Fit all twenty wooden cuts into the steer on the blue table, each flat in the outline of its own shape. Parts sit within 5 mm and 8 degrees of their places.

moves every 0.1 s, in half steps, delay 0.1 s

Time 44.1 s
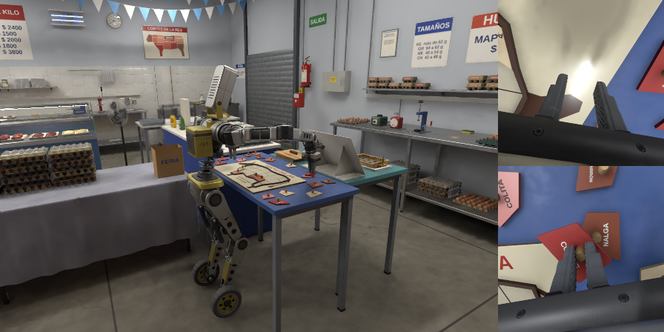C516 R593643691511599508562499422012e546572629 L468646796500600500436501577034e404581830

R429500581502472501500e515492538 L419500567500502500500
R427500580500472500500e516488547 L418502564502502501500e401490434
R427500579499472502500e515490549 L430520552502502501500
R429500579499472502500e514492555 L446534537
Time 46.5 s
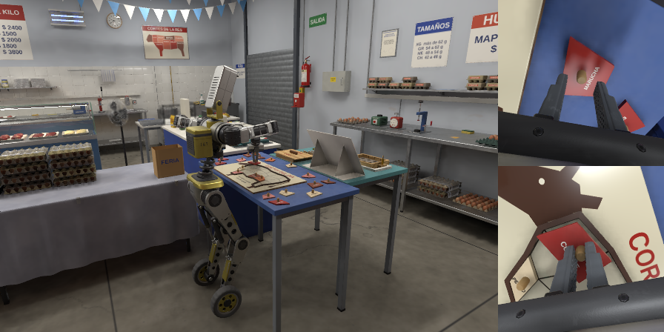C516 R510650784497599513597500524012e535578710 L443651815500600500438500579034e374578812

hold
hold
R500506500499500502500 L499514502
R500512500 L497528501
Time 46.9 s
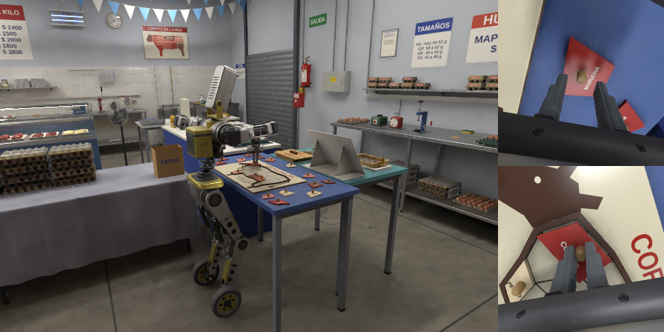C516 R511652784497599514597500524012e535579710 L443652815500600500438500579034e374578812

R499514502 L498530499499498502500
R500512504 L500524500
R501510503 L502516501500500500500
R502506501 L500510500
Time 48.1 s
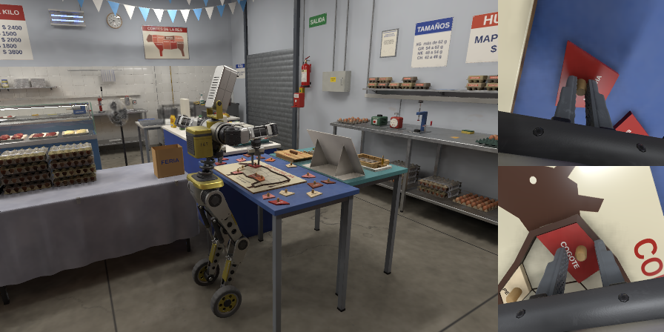C516 R511655784496599513597500524034e534581711 L443658815500600500438500578012e376577814

R500462500 L500460500
R510452491 L509438495500496500500
R529460477502504501500 L523428486500488500500
R551478458504508501500 L541442478500476500500
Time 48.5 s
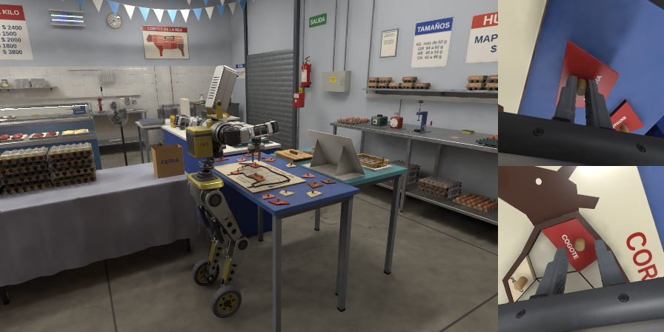C516 R512648783496599514597500524034e535578710 L444649815500600500436500577012e374577812

R573492443506512500500 L557472467500468500500
R583500432508514501500 L563494461500462500500
R587500429508514501500 L564500459500462500500
R585500428506514502500e538488405 L562500458500460500500
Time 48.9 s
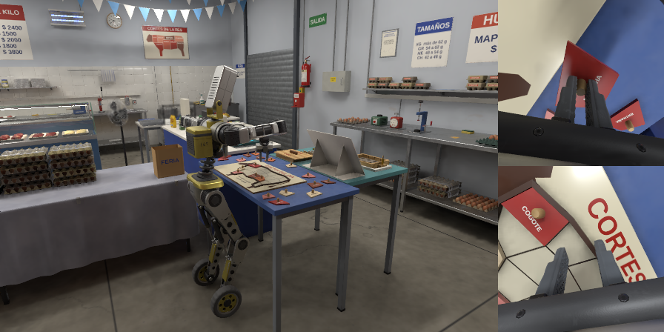C516 R528646770497598519599500515034e545575695 L456643808500600500419500559012e384579820

R584500430506514500500e529492411 L560500457500460500500
R584500430506514500500e523498410 L558502457498460499500
R585500428506514500500 L555502455499460497500e584506527
R586498431506514500500 L553500454501460498500
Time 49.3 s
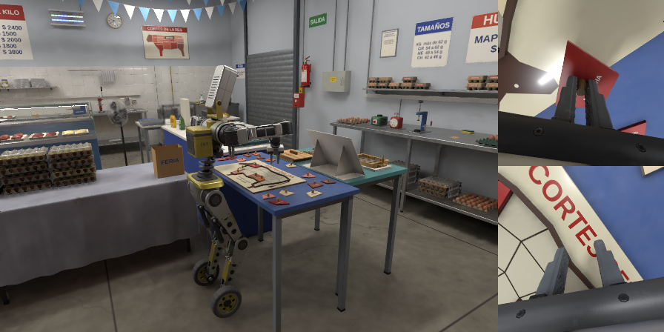C516 R546646755499597524600500505034e552574675 L469643798500600500406500534012e402581829

R586500431506514500500 L549498453500460500500
R584502430506514500500 L546500450500460500500
R585500428506514500500 L542500448500462500500
R587498429509514499500 L539500447500462500500
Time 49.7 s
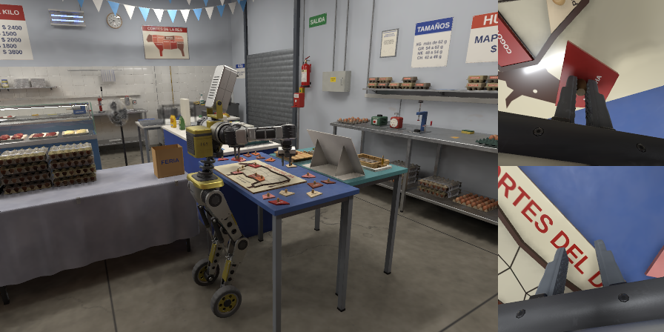C516 R564646740501596529600500494034e553575657 L479643788500600500400500505012e421582833

R586498431507514499500 L535500445498460499500e580504493
R584500430507514499500 L532500442499460497500e577502490
R584500430507514499500 L530498441501460498500
R587500429507514499500 L528500440500460500500
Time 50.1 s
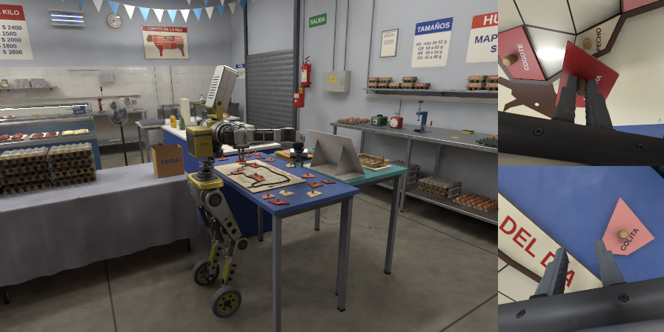C516 R582646725505594534599500484034e551577643 L486643776500600500403500477012e439583832

R587500429507514499500 L526500440498460499500
R584500430507514499500 L523500438498460499500
R584498430507514499500 L521500437500462500500
R587500429505514498500 L519506443500466500500
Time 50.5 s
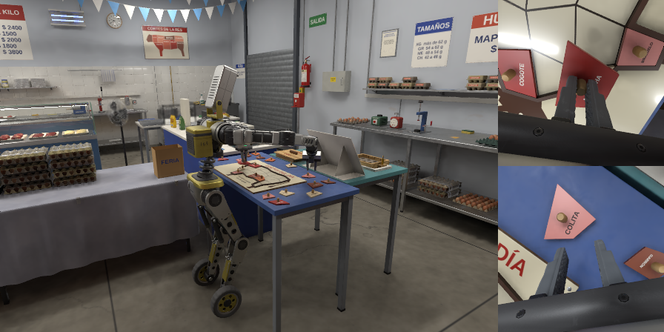C516 R602645708510591539596501473034e548581634 L492643761500600500416500446012e459586825

R587500429506514496500e499506497 L515516452500472500500
R575510437506512496500 L510530470500480500500
R561528449505510498500 L504544489
R539534468503508499500 L501540498e498516499
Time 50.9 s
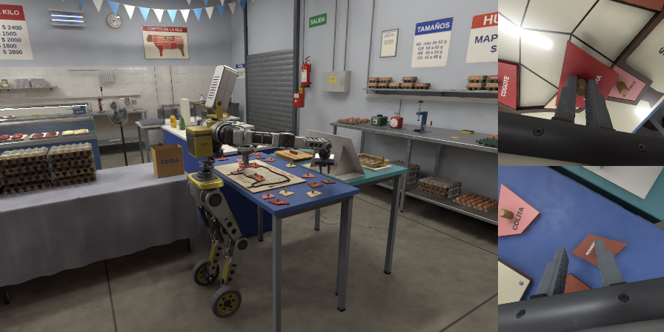C516 R617647695515590542594500465034e548582634 L494648754500600501424500435012e466590820

R518518488
L498504499
R500498500
R500500500
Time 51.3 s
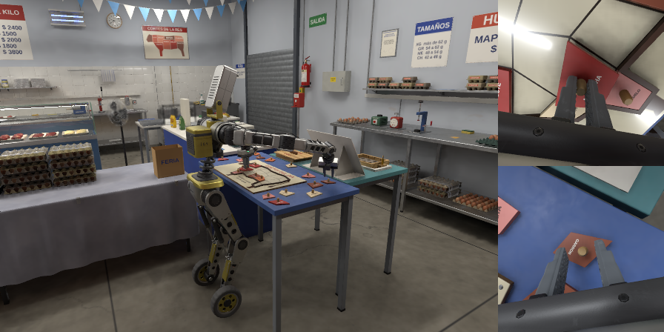C516 R620650692517589542593500463034e549585637 L494652754500600500424500435012e466592820

R500508500 L500502500
R500522500 L502508501
R500530500 L500514500
R500528500 L497514501
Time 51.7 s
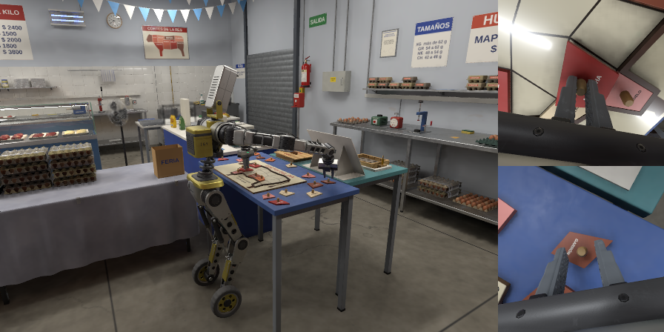C516 R620654692517589542593500463034e549587637 L494654754500600500424500435012e466593820

R500520500 L496512500
R500514500
L500504500
R500502500
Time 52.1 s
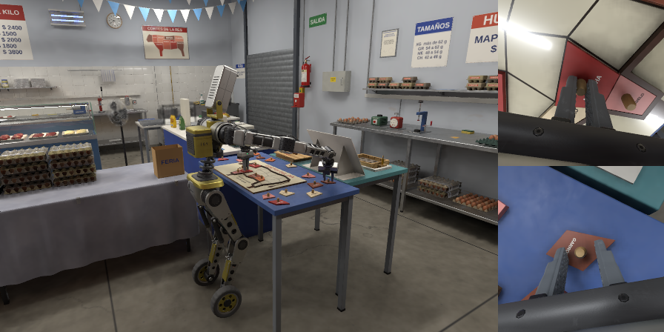C516 R621657692517589542593500463034e549589638 L494655754500600500424500435012e466594820

hold
R500500500500500500466 L500502500500500500522
R500500500
hold
hold
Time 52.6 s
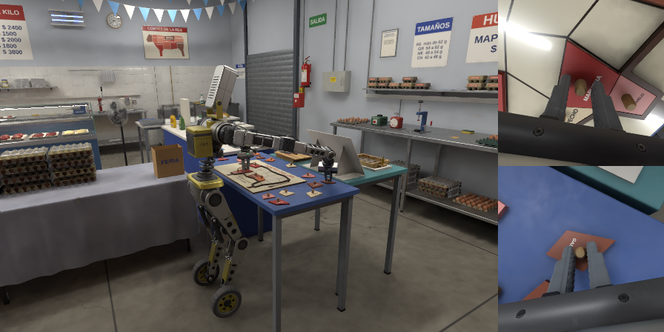C516 R621657692517589542593500463013e549589638 L494655754500600500424500435034e466594820

R500496500 L500494500
R500472500 L500474500
R496446499500498500500 L500454504
R473430498500488500500 L505454526498498499500
